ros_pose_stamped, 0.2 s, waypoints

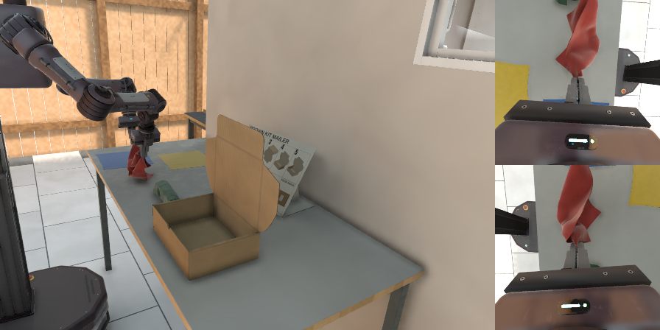R 455 -90 950, -3 36 -93, 99 14 2, 3. L 447 88 954, 1 -40 -92, -100 -2 0, 2. Base. Camera 137 -1573 1461, 46 82 -34, 88 -47 6
right_pose: {position: {x: 0.4552, y: -0.0896, z: 0.9497}, orientation: {x: -0.642, y: -0.744, z: -0.128, w: 0.133}}
right_gripper: {position: 0.0028}
left_pose: {position: {x: 0.4470, y: 0.0883, z: 0.9545}, orientation: {x: 0.700, y: -0.685, z: 0.146, w: 0.141}}
left_gripper: {position: 0.0021}
base: {forward: 0.0000, left: 0.0000, turn_left: 0.000}

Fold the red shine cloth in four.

right_pose: {position: {x: 0.4509, y: -0.0935, z: 0.9562}, orientation: {x: -0.672, y: -0.715, z: -0.136, w: 0.139}}
right_gripper: {position: 0.0053}
left_pose: {position: {x: 0.4489, y: 0.0891, z: 0.9590}, orientation: {x: 0.697, y: -0.688, z: 0.144, w: 0.141}}
left_gripper: {position: 0.0000}
base: {forward: 0.0001, left: 0.0001, turn_left: 0.000}
